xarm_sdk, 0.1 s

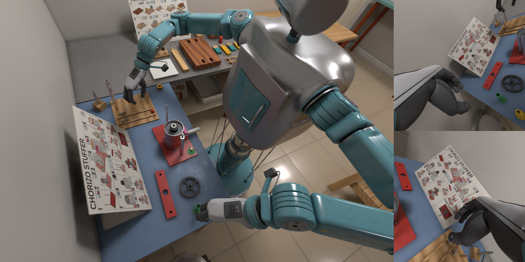R 524 -235 221, 1 1 -100, 91 41 1, 34, tips 15 22 124, 24 71 125, 7 71 125. L 449 330 301, 0 0 -100, -90 43 0, 35, tips 15 -22 124, 21 -72 125, 4 -72 125. Base. Camera 583 363 840, -31 -46 -83, -90 42 10
right.set_servo_cartesian([523.8, -235.2, 221.3, 179.4, -0.2, 114.2])
right.set_gripper_position(298)
right.move_thumb(14.9, 22.3, 124.0)
right.move_index(23.6, 70.9, 124.9)
right.move_middle(6.6, 71.2, 125.1)
left.set_servo_cartesian([448.8, 329.5, 301.3, -179.8, 0.1, -115.4])
left.set_gripper_position(312)
left.move_thumb(14.8, -21.9, 123.9)
left.move_index(20.7, -72.1, 125.0)
left.move_middle(3.9, -72.3, 125.2)
base.move(0.0, 0.0, 0.0)

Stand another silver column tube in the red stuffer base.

right.set_servo_cartesian([549.8, -286.3, 220.3, 179.4, -0.2, 111.7])
right.move_thumb(14.9, 22.1, 124.0)
right.move_index(24.1, 70.7, 124.9)
right.move_middle(6.6, 71.3, 125.1)
left.set_servo_cartesian([448.9, 329.2, 301.4, -179.8, 0.1, -115.4])
left.set_gripper_position(310)
left.move_thumb(14.9, -21.8, 124.0)
left.move_middle(3.9, -71.4, 125.1)
base.move(0.0, -0.1, 0.0)
